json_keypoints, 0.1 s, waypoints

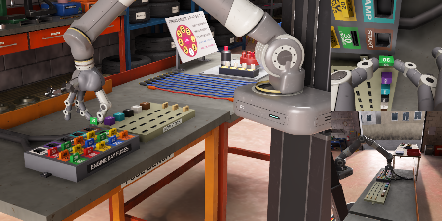R 412 -487 54, -15 -6 -99, 38 -93 0, 25, tips 0 -26 175, 30 95 176, 0 22 177, -30 94 176. Base. Camera 1146 989 563, -55 -79 -29, -82 58 -2
{"arm": {"points": [429.9, -479.6, 172.3, 403.8, -465.9, 53.7, 420.9, -507.8, 53.8], "thumb": [0.0, -26.3, 175.1], "index": [30.3, 95.1, 176.2], "middle": [0.0, 22.3, 177.3], "ring": [-30.3, 94.4, 175.9]}, "base": [0.0, 0.0, 0.000]}

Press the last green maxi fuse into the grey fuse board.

{"arm": {"points": [423.7, -481.6, 174.4, 408.1, -471.9, 54.8, 419.7, -500.3, 54.9], "thumb": [0.0, -19.1, 172.8], "index": [30.3, 95.4, 176.3], "middle": [0.0, 10.0, 173.1], "ring": [-30.3, 94.7, 175.7]}}
